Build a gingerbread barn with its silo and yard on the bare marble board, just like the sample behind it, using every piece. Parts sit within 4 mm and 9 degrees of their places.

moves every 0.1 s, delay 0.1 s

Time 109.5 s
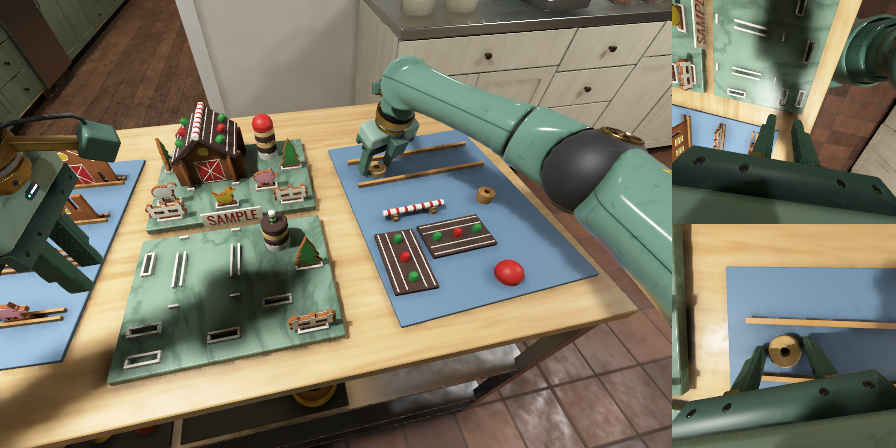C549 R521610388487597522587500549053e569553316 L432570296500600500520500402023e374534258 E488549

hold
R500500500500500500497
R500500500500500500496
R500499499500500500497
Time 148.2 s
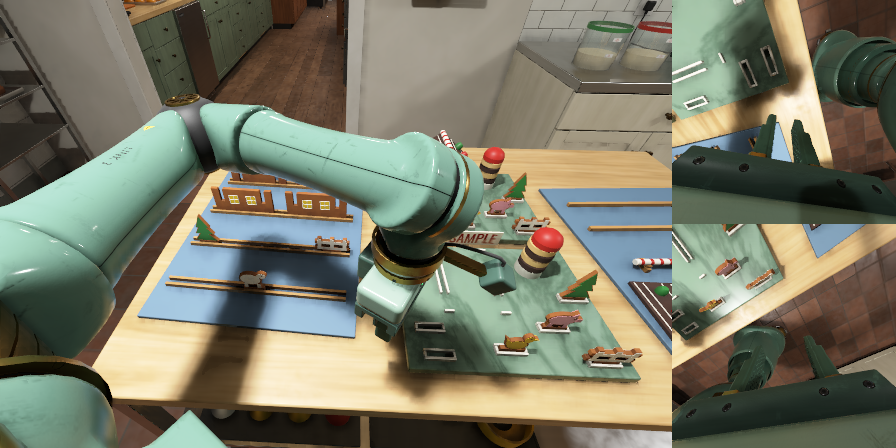C544 R593574271500600500594500467055e624528206 L517591302500600500443500418023e456545340 E534543

B496515488
B498508493
hold
hold
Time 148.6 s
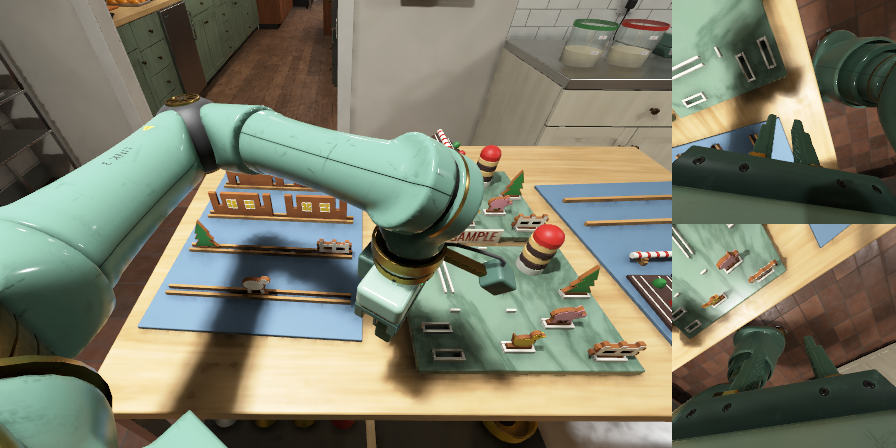C544 R593574271500600500594500467055e624528206 L517591302500600500443500418023e456545340 E534543

hold
hold
L496498507500498500500
L493496516500496500500
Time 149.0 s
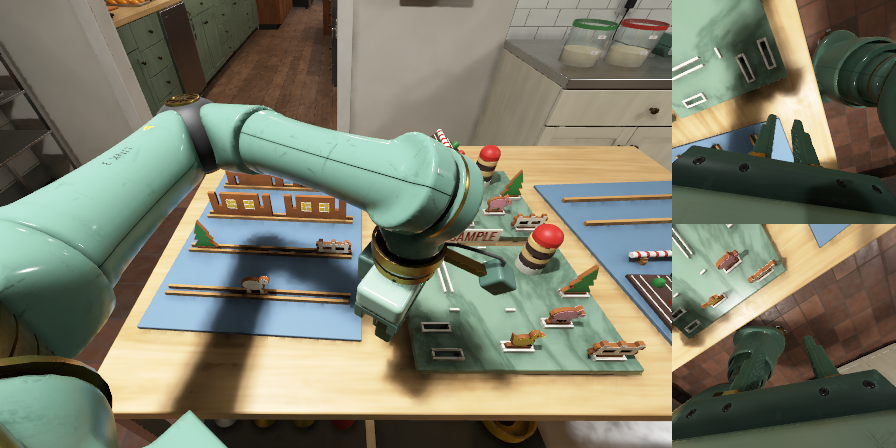C544 R593574271500600500594500467055e624528206 L516591303500600500444500417023e455544340 E534543

L488494527500494500500
L484492536500491500540
L480491544500489500540
L478490550501488500538
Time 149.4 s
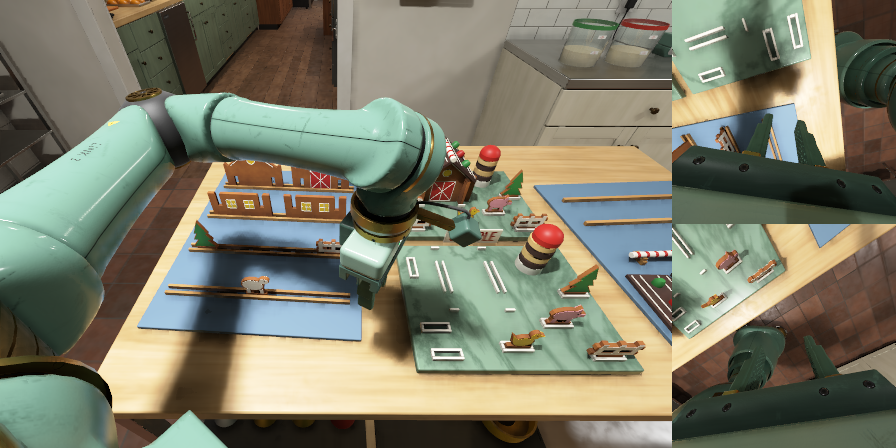C544 R593574271500600500594500467055e624528206 L510588318500600500455500411061e441542340 E534543

L477491552501488500500
L478492552501488501500
L477493552500488501500e478501495
L477494551500488500500
